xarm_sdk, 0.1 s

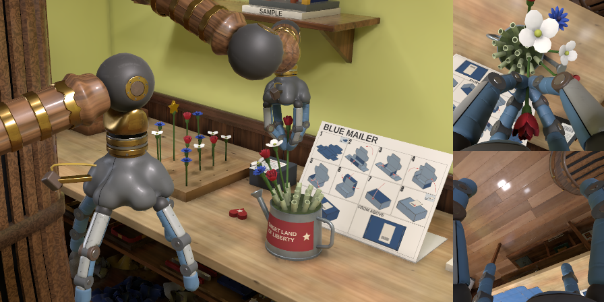R 497 -234 327, 0 0 -100, 0 100 0, 195, tips 0 -110 179, 109 0 179, 0 109 179, -109 0 179. L 420 535 280, 13 -12 -98, -59 -81 2, 1, tips 0 11 177, 11 0 177, 0 -10 176, -8 -1 177. Camera 1037 -911 816, -46 82 -34, 87 49 2
right.set_servo_cartesian([496.9, -233.8, 326.9, -180.0, -0.1, 180.0])
right.set_gripper_position(850)
right.move_thumb(0.0, -109.6, 178.9)
right.move_index(109.4, 0.0, 179.0)
right.move_middle(0.0, 109.4, 179.0)
right.move_ring(-109.4, 0.0, 179.0)
left.set_servo_cartesian([419.8, 535.1, 279.7, 179.0, -10.2, -36.0])
left.set_gripper_position(6)
left.move_thumb(0.0, 10.6, 176.8)
left.move_index(11.5, -0.1, 177.1)
left.move_middle(0.5, -10.3, 176.4)
left.move_ring(-7.9, -1.0, 177.5)

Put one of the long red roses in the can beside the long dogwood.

right.set_servo_cartesian([496.9, -233.7, 326.9, -180.0, -0.1, 180.0])
left.set_servo_cartesian([420.3, 533.4, 273.4, 179.1, -10.2, -36.0])
left.set_gripper_position(0)
left.move_thumb(0.0, 6.4, 174.2)
left.move_index(1.8, -0.9, 172.0)
left.move_middle(1.3, -3.2, 172.3)
left.move_ring(2.2, -2.6, 171.4)
